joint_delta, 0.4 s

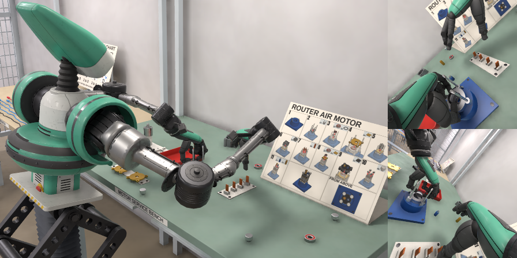R joints 41 67 -22 92 117 -70 -58, 517 -299 119, 14 30 -94, 39 86 33, 96, tips 15 -12 123, 21 106 124, 4 106 125, -13 107 122, -28 104 102. L joints 90 5 -90 102 44 -87 87, 433 -156 70, 2 -4 -100, -98 19 -3, 13, tips 17 -26 106, 18 -64 108, 6 -44 66, -12 -99 121, -24 -81 106. Torso joints 230. Base. Camera -524 -1233 722, 62 70 -34, 75 -66 1

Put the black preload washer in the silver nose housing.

Rt500500500i500500500m500500500r500500500l500500500 L496500497499496502501498t499500500i501502499m500500500r500500500l500500500 B500500500
